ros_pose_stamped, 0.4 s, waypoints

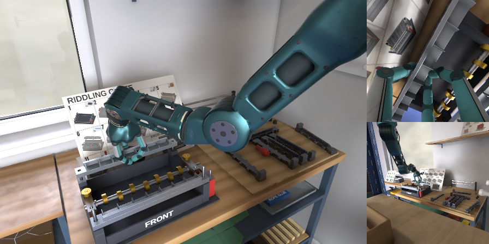R 446 375 105, 10 -9 -99, -94 -34 -6, 18, tips 0 -36 152, 8 5 146, -6 4 152. Base. Camera -205 324 562, 87 -15 -46, -18 -98 -1
pose: {position: {x: 0.4461, y: 0.3749, z: 0.1048}, orientation: {x: 0.816, y: -0.575, z: 0.067, w: 0.008}}
gripper: {position: 0.0184}
thumb: {thumb_x: 0.0000, thumb_y: -0.0361, thumb_z: 0.1525}
index: {index_x: 0.0080, index_y: 0.0046, index_z: 0.1464}
middle: {middle_x: -0.0062, middle_y: 0.0036, middle_z: 0.1517}
base: {forward: 0.0000, left: 0.0000, turn_left: 0.000}

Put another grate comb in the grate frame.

pose: {position: {x: 0.4449, y: 0.3742, z: 0.0977}, orientation: {x: 0.815, y: -0.575, z: 0.071, w: 0.004}}
gripper: {position: 0.0033}
thumb: {thumb_x: 0.0000, thumb_y: -0.0013, thumb_z: 0.1356}
index: {index_x: 0.0110, index_y: -0.0094, index_z: 0.1442}
middle: {middle_x: 0.0099, middle_y: -0.0204, middle_z: 0.1337}
base: {forward: 0.0001, left: 0.0000, turn_left: -0.001}
